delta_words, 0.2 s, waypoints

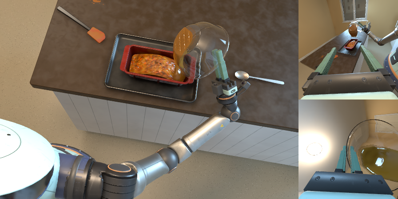R 267 800 475, -35 -69 64, -40 73 56, 10. L -420 760 427, 94 16 29, 29 3 -96, 80. Camera 1995, 6 93 36, 100 -6 0

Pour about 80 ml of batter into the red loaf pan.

R right 26 down 16 near 4 tipaway 3 tipleft 11 close 10 L left 1 near 1 tipaway 0
